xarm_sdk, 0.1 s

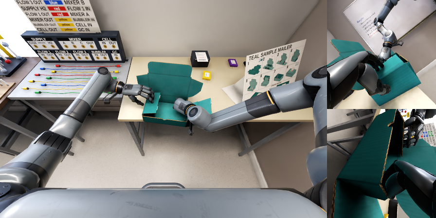R 549 -112 894, 60 -35 -72, 50 86 1, 0, tips 17 34 123, 23 47 124, 6 48 124, -13 49 121. L 548 92 939, -8 -60 -80, 10 79 -60, 56, tips 17 -10 123, 27 -83 125, 6 -82 124, -16 -83 121. Base. Head 0 55. Camera 121 1 1482, 57 0 -82, 0 -100 0
right.set_servo_cartesian([548.6, -111.8, 894.0, 179.5, 44.0, 149.4])
right.set_gripper_position(0)
right.move_thumb(16.6, 34.3, 122.5)
right.move_index(23.5, 47.1, 123.8)
right.move_middle(5.6, 48.2, 123.9)
right.move_ring(-12.7, 48.6, 121.4)
left.set_servo_cartesian([547.6, 92.4, 939.4, -142.9, -0.2, 172.7])
left.set_gripper_position(493)
left.move_thumb(17.0, -10.4, 123.2)
left.move_index(26.9, -83.2, 124.5)
left.move_middle(5.6, -82.1, 123.9)
left.move_ring(-15.8, -83.3, 121.3)
base.move(0.0, 0.0, 0.0)
head.move(0.0, 55.1)

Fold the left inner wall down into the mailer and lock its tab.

right.set_servo_cartesian([547.6, -112.9, 887.6, 179.7, 43.5, 149.5])
right.move_thumb(24.1, 66.4, 107.5)
right.move_index(21.5, 27.1, 112.8)
right.move_middle(5.6, 41.0, 120.0)
right.move_ring(-12.8, 43.5, 118.9)
left.set_servo_cartesian([546.9, 82.2, 931.1, -151.0, -0.3, 172.7])
left.set_gripper_position(480)
left.move_thumb(17.2, -10.9, 123.1)
left.move_index(26.8, -81.9, 125.4)
left.move_middle(5.6, -82.2, 124.5)
left.move_ring(-15.3, -82.7, 121.3)
head.move(0.1, 55.1)
